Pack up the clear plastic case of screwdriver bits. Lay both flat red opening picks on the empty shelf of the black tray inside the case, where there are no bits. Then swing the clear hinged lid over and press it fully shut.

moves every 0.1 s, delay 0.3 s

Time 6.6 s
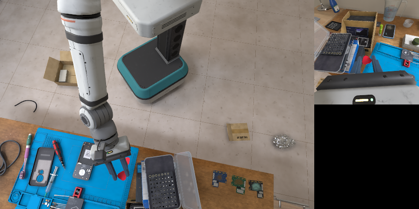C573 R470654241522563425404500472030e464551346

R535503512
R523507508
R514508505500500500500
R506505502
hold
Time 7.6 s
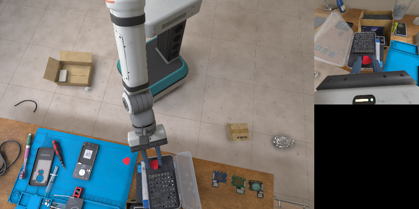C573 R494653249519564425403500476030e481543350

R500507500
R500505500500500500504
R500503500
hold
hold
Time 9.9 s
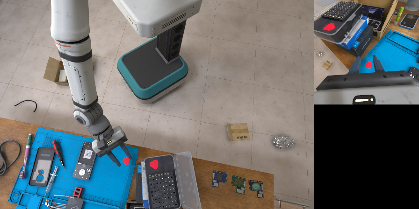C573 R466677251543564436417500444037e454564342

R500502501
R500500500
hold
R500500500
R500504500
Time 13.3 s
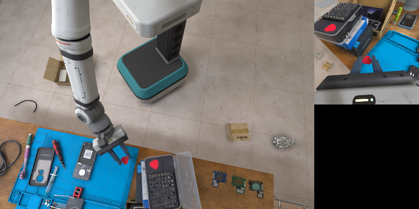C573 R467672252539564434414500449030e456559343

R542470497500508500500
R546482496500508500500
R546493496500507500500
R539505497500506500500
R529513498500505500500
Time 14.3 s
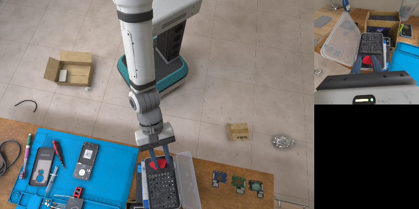C573 R502652250522564426404500472030e484542351

hold
R501502500
R502503500
R502504500
R501503500500500500504
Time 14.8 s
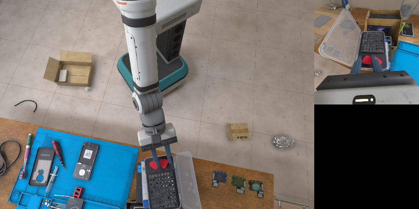C573 R503654250521564426404500472030e485543350

hold
hold
hold
hold
hold
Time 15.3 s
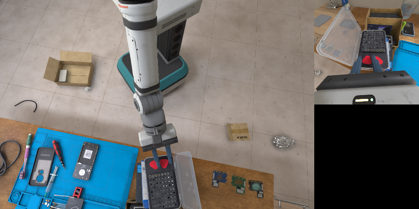C573 R503656250521564426404500472031e485545349

hold
R500492500
R500482500
R503469501
R507460501500499500466
R513454500499498500500
R519454500499497500500
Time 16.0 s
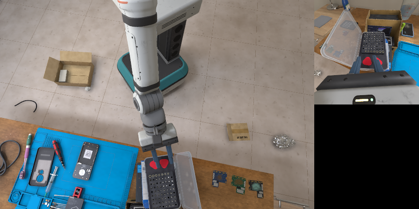C573 R503652249521564426404500473034e485542351

R530462499500497500500
R539473497500497500500
R545487495
R544498495499498500500
R532512496
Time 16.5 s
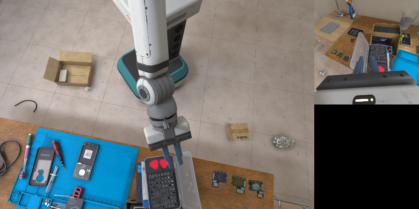C573 R512630250524563426405500469015e487531361

R517520496
R505519496
R501514498
R500507500
hold
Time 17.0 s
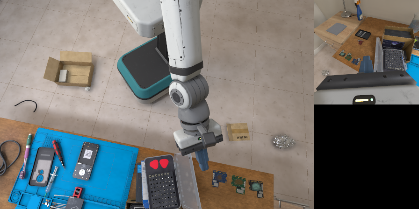C573 R530631247526563426406500467000e496535359

hold
hold
R495499499
R490499498
R487498497
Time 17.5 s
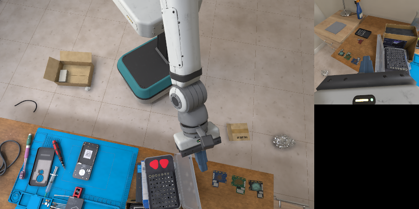C573 R530635247526562426406500466000e497537357

R486498497
R484497496500501500500
R481497494
R476496491500502500500
R471497489500503500500
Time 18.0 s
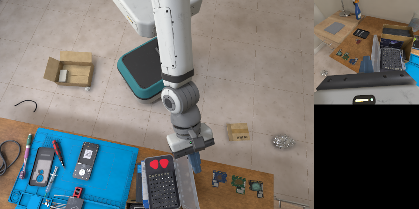C573 R524634245526562426406500467000e494537357

R469501488500504500500
R468506488500504500500
R469512488500503500500
R471516488499503500500
R475521489499503500500
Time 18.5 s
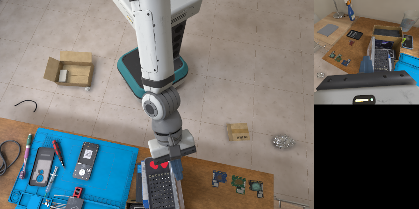C573 R510634240522562425404500471000e488537355

R479524489499503500500
R484525491500503500500
R489523493500503500500
R493517495
R496513497500502500500
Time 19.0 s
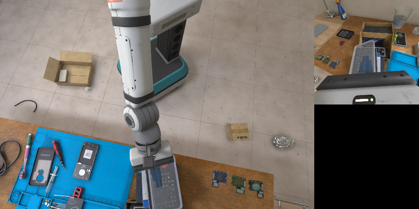C573 R497644235518562424403500476000e482545349

R498508498
R499505499
R499504500
R499504500
hold
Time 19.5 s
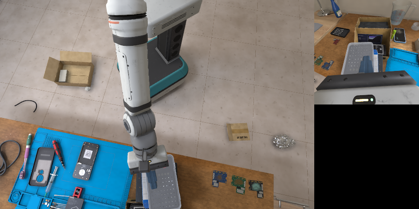C573 R494652233516562423402500480000e481551345

R500503500500500500500
hold
hold
hold
R500496501
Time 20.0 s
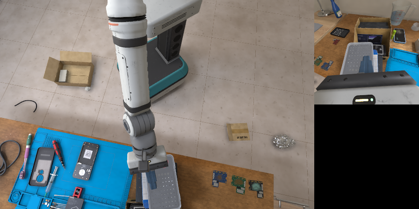C573 R494652232516561422402500479000e481552345

R500487501501500500540
R499473505500500500540
R498465511500500500540
R496464518500500500540
R495468523500500500540
R495475523500500500540
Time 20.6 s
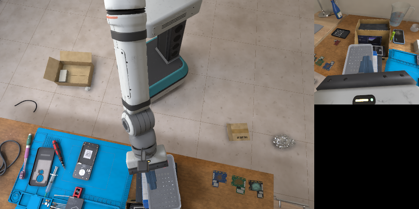C573 R494647233516561423402500480003e481548347

R496480519500500500540
R498487513501500500540
R499491509501500500540
R499496505500500500540
R499498501500500500540
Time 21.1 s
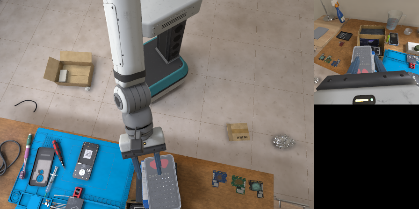C573 R491632244516561422402500480048e479533358

R500500500500500500535
hold
hold
hold
hold
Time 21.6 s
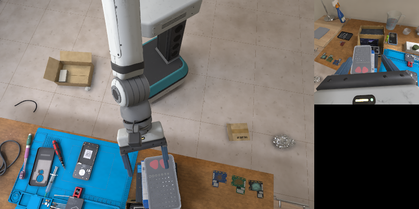C573 R491629246516562423402500480093e479531360

hold
hold
hold
hold
hold
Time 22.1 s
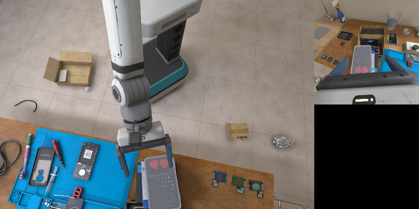C573 R491629246516562423402500480110e479531360

hold
hold
hold
hold
hold
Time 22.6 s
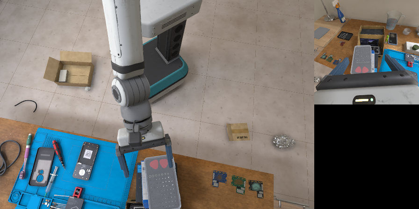C573 R491629246516562423402500480110e479531360

done
